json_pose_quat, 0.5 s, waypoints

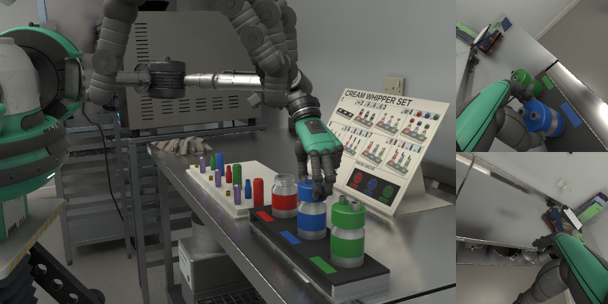R 338 -403 398, -1 0 -100, 98 -19 -1, 96, tips 15 -12 123, 21 106 124, 4 106 125, -13 107 122, -28 104 102. L 555 119 139, 1 1 -100, -23 97 0, 50, tips 15 -14 124, 24 -80 125, 6 -79 125, -10 -41 56, -22 -41 51. Base. Camera 351 -692 426, 5 97 -25, 100 -6 -3
{"right": {"position": [0.338, -0.403, 0.398], "rotation": [0.001, -0.771, -0.636, 0.003], "gripper": 0.096, "thumb": [0.015, -0.012, 0.123], "index": [0.021, 0.106, 0.124], "middle": [0.004, 0.106, 0.125], "ring": [-0.013, 0.107, 0.122], "little": [-0.028, 0.104, 0.102]}, "left": {"position": [0.555, 0.119, 0.139], "rotation": [0.003, -0.113, 0.994, 0.003], "gripper": 0.050, "thumb": [0.015, -0.014, 0.124], "index": [0.024, -0.080, 0.125], "middle": [0.006, -0.079, 0.125], "ring": [-0.010, -0.041, 0.056], "little": [-0.022, -0.041, 0.051]}, "base": [0.000, 0.000, 0.000]}

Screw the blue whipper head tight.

{"right": {"position": [0.339, -0.404, 0.397], "rotation": [0.004, -0.768, -0.640, 0.003]}, "left": {"position": [0.554, 0.119, 0.133], "rotation": [-0.002, 0.286, 0.958, -0.001], "gripper": 0.036, "thumb": [0.016, -0.044, 0.117], "index": [0.023, -0.064, 0.123], "middle": [0.006, -0.065, 0.121], "ring": [-0.011, -0.042, 0.056], "little": [-0.021, -0.042, 0.051]}, "base": [-0.001, 0.000, 0.000]}
